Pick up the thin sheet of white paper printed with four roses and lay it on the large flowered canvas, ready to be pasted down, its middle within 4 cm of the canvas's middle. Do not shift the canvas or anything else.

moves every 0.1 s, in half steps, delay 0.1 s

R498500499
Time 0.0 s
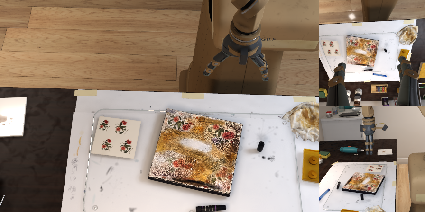C558 R540733415500600500600500496106t500437622i510562623m490562623e552656463

R489506499500506500500
R478516499499514502500
R462530499496524502500
R447540500495536504500
R436548503494544506500
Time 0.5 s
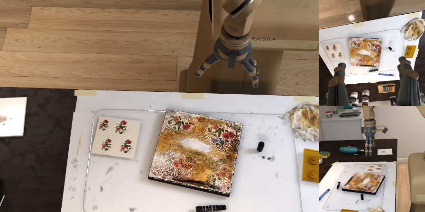C558 R532739415498600498598502478106t500437622i510562623m490562623e549658461

R427554502494548506500
R422556504494552506500
R422556504493552508500
R423556507493552508500
R422556508493552508500
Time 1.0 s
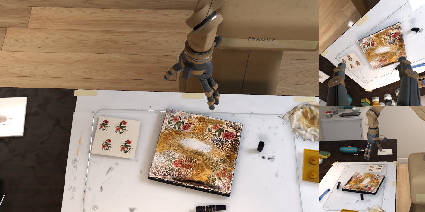C558 R512754417491600495577504436106t500437622i510562623m490562623e538666456

R421556510493552508500
R421556510495552509500
R421556513495552509500
R423556514492552509500
R422556516492552509500
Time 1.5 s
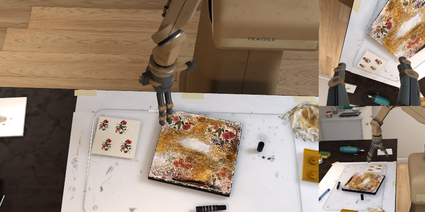C558 R491770420483599496537503407106t500437622i510562623m490562623e526679453

R423556518493552508500
R430552518493548508500
R438544516496542507500
R452534512497534505500
R466526508497524505500
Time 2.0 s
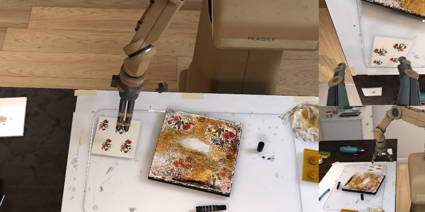C558 R473783425478598500496499400106t500437622i510562623m490562623e518696454

R476518505497516505500
R486510504
R495504501499504502500
hold
hold
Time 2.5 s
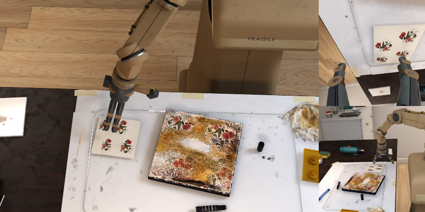C558 R470785426476597501487498401106t500437622i510562623m490562623e517700454

R499518497
R498536499
R500538500
R500532500
R501524498
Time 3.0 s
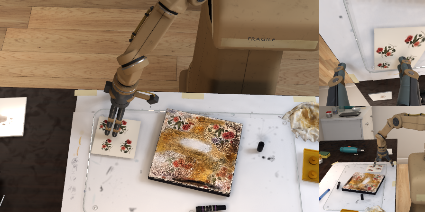C558 R470793426476597501487498401106t500437622i510562623m490562623e517708454

R500516500
R497510510501500498500
R493508521
R487506534504500498500
R485504547502500497500i500493503
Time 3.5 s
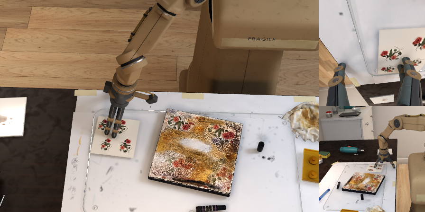C558 R468795430477597500488497401106t500437622i510569620m490562623e515707456

R486508552495500497500i500491504
R486510552489500499500i500489505
R487512550485500498500i500488505
R486514549485500498500i500487505
R486512545487500499500i500487505
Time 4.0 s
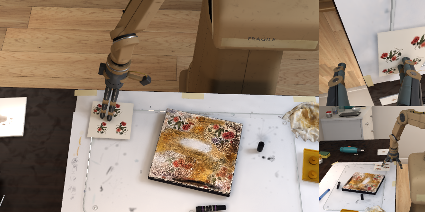C558 R465797443478597488488485402106t500436622i510568621m490563623e508702466

R490512538489500499500i500486506
R493516528493500501500i500486506
R493520524496500500500i500485506
R493520533492500498500i500482507
R490516542489500499500i500478508
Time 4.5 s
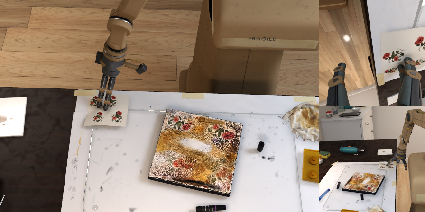C558 R462800451479595476488474404106t500436622i510567621m490563623e505704475

R490510538i500480506
R495506529501500498500
R498506520i500481506
R499506511
R501506505
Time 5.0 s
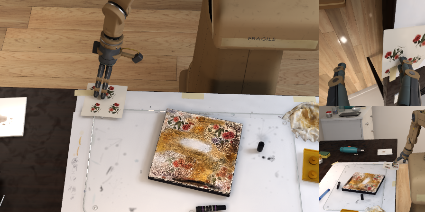C558 R460800458479594472488469406106t500436622i510564623m490563623e503705480

Ri500481505
hold
hold
R502486501503500499500i500481505
R503470502500500500500t500503500i500489504m500497500
R503472502494502499500t500504501i500500501m500496501
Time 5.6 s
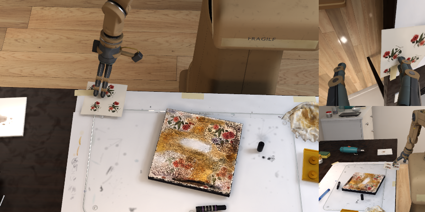C558 R460798458480594472488469406106t500437622i510551626m490563623e503702481

R504482505487502499500t500511504i500501500m500491503
R503490506482500499500t500501500i500507497m500499500
R501494505482500499500t500502499i500504497m500498499
R502496504482502499500i500503497
R502498504482502499500t500502499i500499499m500498499
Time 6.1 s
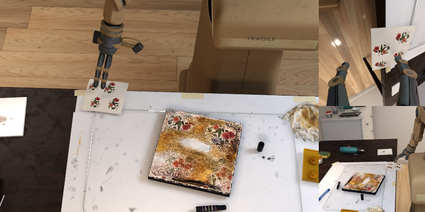C558 R461794460480589459487456411099t500443623i510556624m490556624e503700486

R502500504482502499500t500503499i500497499m500497499
R501500503482502499500t500504500i500496500m500496500
R501502503482502499500t500503500i500496500m500495500
R504504505482500499500t500503500i500496500m500495500
R502504504480500498500i500496500m500495500
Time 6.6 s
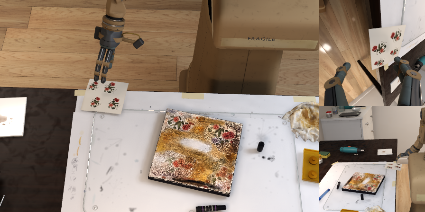C558 R461794461480581445485442420089t500447623i510552624m490551623e502704493

R502504504480502498500t500505500i500496500m500495500
R502504504482502499500t500502500i500496500m500495500
R502506504482502499500t500505500i500496500m500495500
R504506505482502499500t500508500i500496500m500495500
R502506504482502499500t500505500i500496500m500495500
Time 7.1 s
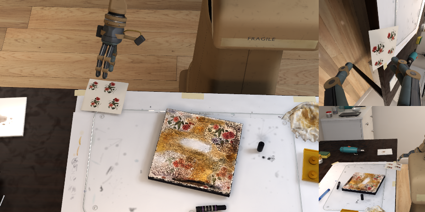C558 R462795462480570431483428432077t500453623i510546623m490544623e503712498

R503508502482502499500t500507500i500496500m500495500
R503508502482502499500t500503500i500496500m500495500
R503508502482500499500t500506500i500496500m500495500
R503508502482500499500t500503500i500495500m500495500
R502508501484502500500t500501500i500495500m500496500
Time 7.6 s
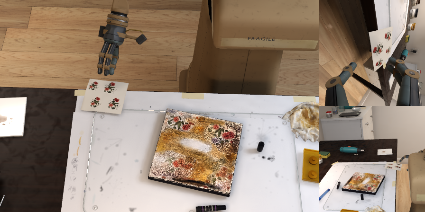C558 R463797463480557420482418446062t500461623i510540623m490537623e506723502

R502506501488502500500t500501500i500495500m500497500
R502504501493502501500i500495500
R500504500496500500500t500502499
R501502498498500499500t500504500
Rt500506499i500495499m500494499
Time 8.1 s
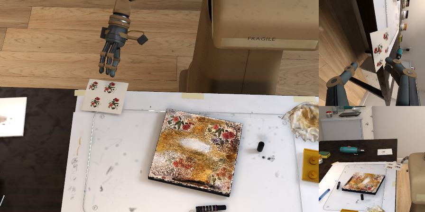C558 R463798463479550416481414453055t500464622i510534623m490533623e509729503

Rt500513498i500490498m500489498
Rt500501500i500501500m500501500
R499500497t500499501i500501501m500502501
R498500492t500496501i500503501m500504501
R498502487t500501500m500500501
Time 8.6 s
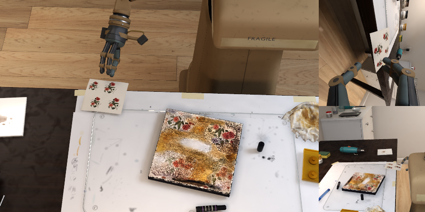C558 R463798463479550416481414453047t500469622i510531623m490530623e509729503

R497502485i500499500m500499500
R496502482t500502500i500498500m500498500
R496502479i500499500
R495502481t500501500i500499500
R496502482t500505500i500495500m500495500
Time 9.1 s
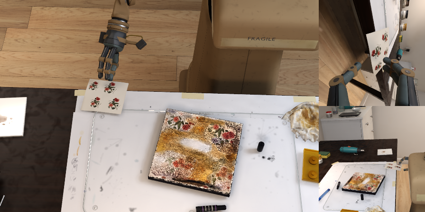C558 R462798458479550416481414453044t500471622i510530623m490529623e509730500

R497502485
R496500486t500505500i500495500m500495500
R498500487t500505500i500495500m500495500
R499500490t500505500i500495500m500495500
Rt500505500i500495500m500495500
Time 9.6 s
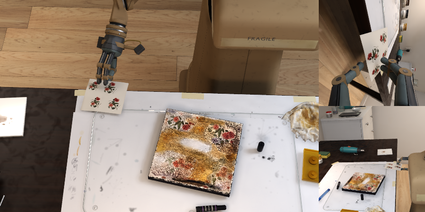C558 R461798455479550416481414453031t500477622i510523623m490523623e509731498

Rt500504500i500495500m500495500
Rt500501500i500499500m500499500
R499502497t500502500i500499500m500499500
Rt500504500i500495500m500495500
Rt500501500i500499500m500499500
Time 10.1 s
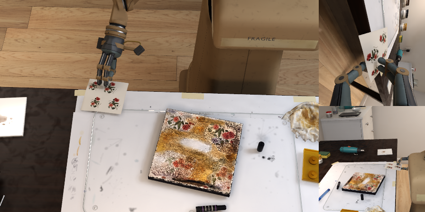C558 R461799455479550416481414453022t500482622i510519623m490518623e509731498

R501500498t500501500i500498500m500498500
hold
Rt500502500i500498500m500498500
Ri500497500m500498500
Ri500499500
Rt500501500i500499500
Rt500505500i500495500m500495500
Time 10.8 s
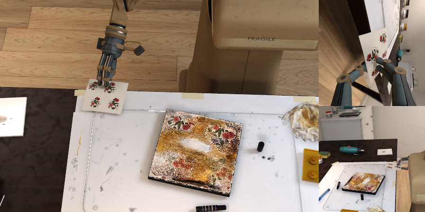C558 R461799454479550416481414453015t500485622i510515623m490514623e509731498

Rt500505500m500495500
Rt500505500i500494500m500495500
Rt500505500i500494500m500494500
Rt500505500i500494500m500495500
Rt500505500i500494500m500494500
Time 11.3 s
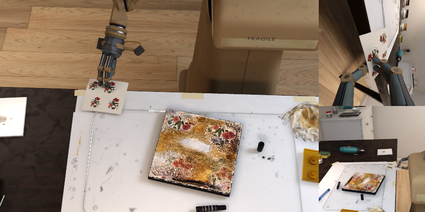C558 R461799454479550416481414453000t500493622i510507624m490507624e509731498

Rt500505500i500494500m500494500
Rt500506499i500493499m500493499
Rt500502499i500497499m500497499
Rt500503498i500497498m500497498
R501498498t500504498i500497498
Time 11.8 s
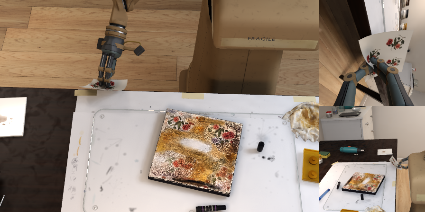C558 R461799454479550416481414453000t500495623i510503624m490504624e509731498

R500492500t500504499m500497499
R500482500
R500468500
R500456500
R502452501
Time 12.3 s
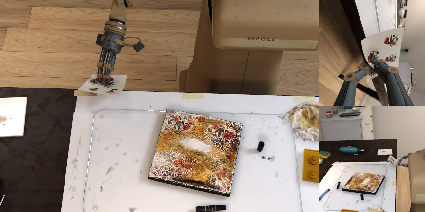C558 R461792455479550416481414453000t500495623i510504624m490504624e505721499

R502452501
R500458500
R500470500
R501484498
R501494498
